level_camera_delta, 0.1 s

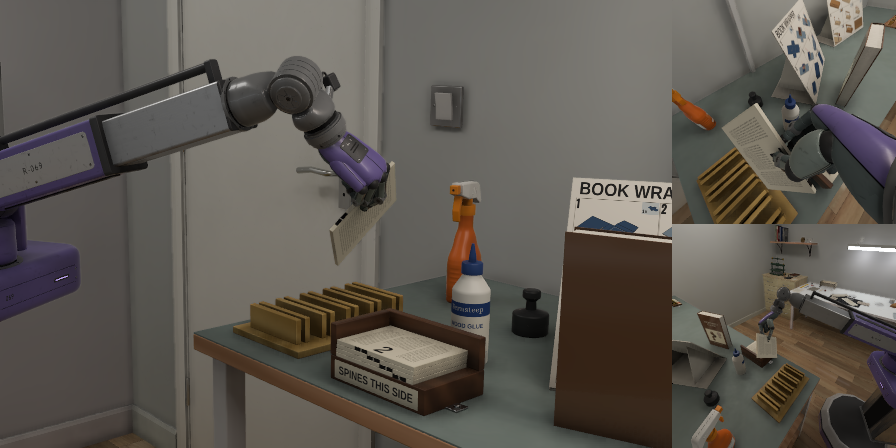R 45 226 1421, -2 78 63, 90 29 -33, 1, tips 16 41 121, 23 59 122, 6 55 123, -8 28 64, -17 31 57. Base. Camera 487, 0 19 98, 100 -1 0

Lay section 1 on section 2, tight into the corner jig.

R502505471511515507499t498521489i499492498m499484491r500500499l500500501 B500500500
